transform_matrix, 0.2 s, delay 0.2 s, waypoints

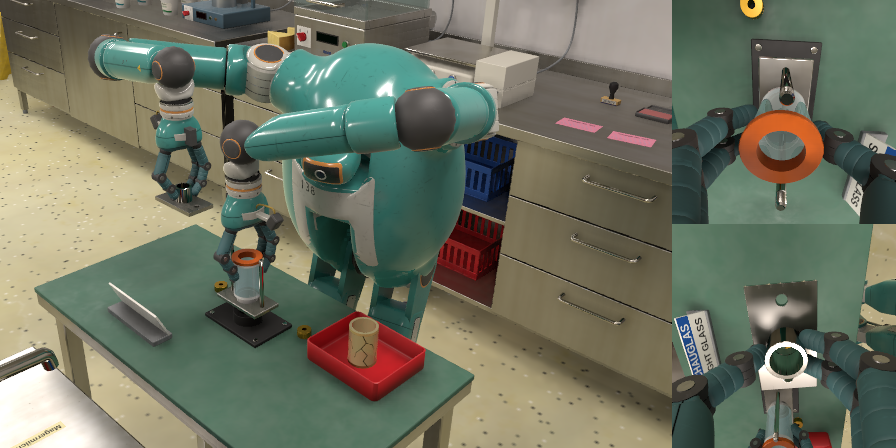R 357 -192 192, 0 0 -100, -98 18 0, 23, tips 0 -20 145, 12 20 146, -12 19 146. L 414 8 116, 0 0 -100, 98 -18 0, 40, tips 0 29 145, 12 -28 146, -12 -29 146. Base. Camera 1246 704 763, -75 -47 -46, -54 84 3
right matrix: -0.175 -0.984 -0.001 0.357 -0.984 0.175 -0.004 -0.192 0.004 0.001 -1.000 0.192; gripper: 0.023; thumb: 0.000 -0.020 0.145; index: 0.012 0.020 0.146; middle: -0.012 0.019 0.146
left matrix: 0.180 0.984 -0.003 0.414 0.984 -0.180 0.003 0.008 0.002 -0.004 -1.000 0.116; gripper: 0.040; thumb: 0.000 0.029 0.145; index: 0.012 -0.028 0.146; middle: -0.012 -0.029 0.146
base: 0.000 0.000 0.000

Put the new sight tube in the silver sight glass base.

right matrix: -0.171 -0.985 -0.001 0.357 -0.985 0.171 -0.008 -0.191 0.008 0.000 -1.000 0.193; gripper: 0.009; thumb: 0.000 -0.003 0.137; index: 0.012 0.004 0.140; middle: -0.012 0.004 0.141
left matrix: 0.179 0.984 -0.007 0.414 0.984 -0.179 -0.004 0.008 -0.006 -0.006 -1.000 0.106; gripper: 0.026; thumb: 0.000 0.021 0.143; index: 0.012 -0.022 0.145; middle: -0.012 -0.023 0.145
